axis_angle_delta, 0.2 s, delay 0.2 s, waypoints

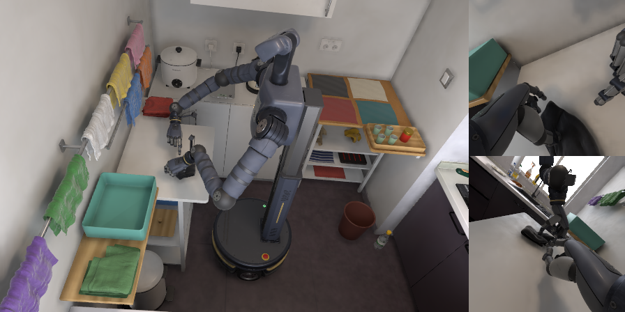R 498 -76 29, -3 37 -93, -10 92 38, 0, tips 32 78 94, 29 110 121, 5 40 64, -10 38 59, -22 37 55. L 486 83 29, 8 -19 -98, -97 -26 -3, 51, tips 15 -2 124, 15 -91 125, 7 -44 74, -10 -40 66, -21 -39 59. Base. Camera 257 1202 1370, -4 -69 -73, -99 -4 9

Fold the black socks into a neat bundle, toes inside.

right position: 0.0 0.0 0.0; rotation: -0.30 0.95 0.08 0.5; thumb: 0.0 0.0 0.0; index: 0.0 0.0 0.0; middle: 0.0 0.0 0.0; ring: 0.0 0.0 0.0; little: 0.0 0.0 0.0
left position: 0.2 0.2 0.0; rotation: 0.08 -0.23 0.97 2.1; gripper: 5.0; thumb: 0.0 0.0 0.0; index: -0.1 0.1 0.0; middle: 0.0 0.0 -0.1; ring: 0.0 0.0 0.0; little: -0.1 0.0 0.0
